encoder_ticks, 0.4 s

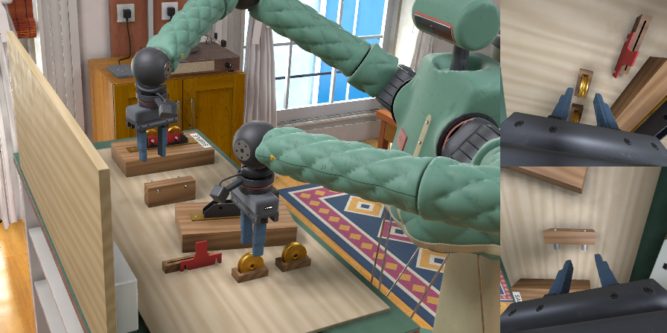R joints 122 20 -118 92 -60 75 -61, 801 13 126, 0 0 -100, 86 52 0, 41. L joints 130 66 -124 122 105 -85 67, 626 365 81, 0 0 -100, 28 -96 0, 39. Torso joints 485. Camera 857 1442 740, -18 -89 -41, -98 18 5
3438,2277,708,3090,1365,2906,1356,41,3533,2797,633,3436,3237,1082,2809,39,485

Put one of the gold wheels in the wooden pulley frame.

3438,2277,708,3090,1365,2907,1356,41,3484,2813,669,3443,3208,1086,2815,39,485
